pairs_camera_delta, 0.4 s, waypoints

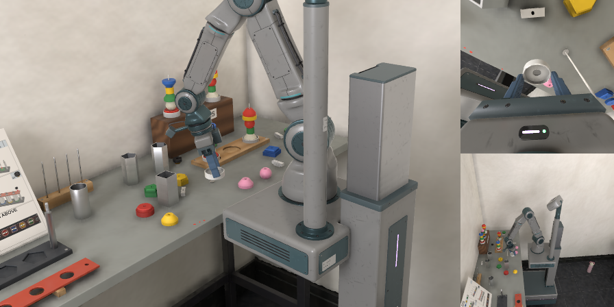R -42 43 1741, 30 87 38, -3 -39 92, 57. Base. Camera 789, -5 -92 -39

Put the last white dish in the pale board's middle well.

position x=+43 y=-73 z=+42 rotation rx=+0.0 ry=+5.9 rz=+2.2 grip=-10
